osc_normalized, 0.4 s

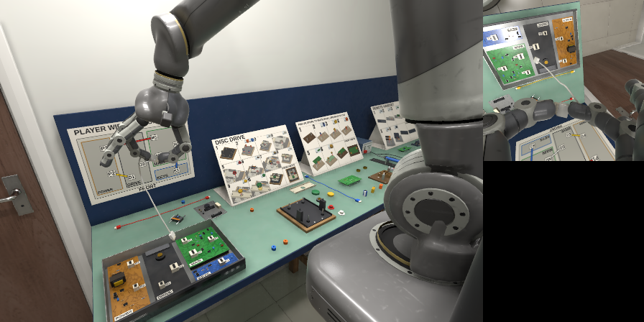R 501 336 1181, 22 30 -93, 16 93 33, 15, tips 0 -22 159, 30 95 176, 0 16 160, -30 96 176. Base. Camera -79 402 1380, 82 -44 -37, -49 -87 -5

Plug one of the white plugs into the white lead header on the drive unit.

[-0.013, 0.065, -0.005, 0.010, 0.013, 0.033, 0.99, 0.000, 0.000, 0.000, 0.000, 0.000, 0.000, 0.000, 0.000, 0.000, 0.000, 0.000, 0.000, 0.000, 0.000, 0.000]
